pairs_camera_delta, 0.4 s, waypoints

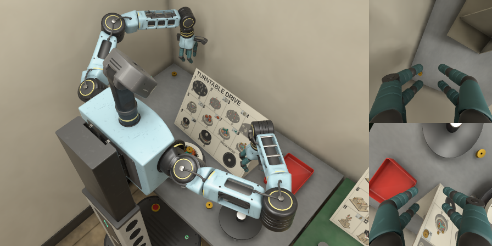R 268 160 1332, 4 62 79, -100 4 2, 46, tips 19 -31 131, 19 31 131, -19 31 131, -19 -31 131. L 21 -309 1613, 6 57 82, -35 78 -51, 28, tips 19 22 131, 19 -22 131, -19 -23 131, -19 23 131. Base. Camera 1310, -4 -61 -79

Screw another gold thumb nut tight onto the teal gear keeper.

R: position x=+0 y=+0 z=+0 rotation rx=+0.0 ry=+0.0 rz=+0.0 grip=-1 index index_x=+0 index_y=+0 index_z=+0 middle middle_x=+0 middle_y=+0 middle_z=+0 ring ring_x=+0 ring_y=+0 ring_z=+0 | L: position x=-64 y=+10 z=+147 rotation rx=+0.4 ry=-5.2 rz=-6.7 grip=-1 index index_x=+0 index_y=+0 index_z=+0 middle middle_x=+0 middle_y=+0 middle_z=+0 ring ring_x=+0 ring_y=+0 ring_z=+0 | base forward=+0 left=+0 turn_left=+0.0
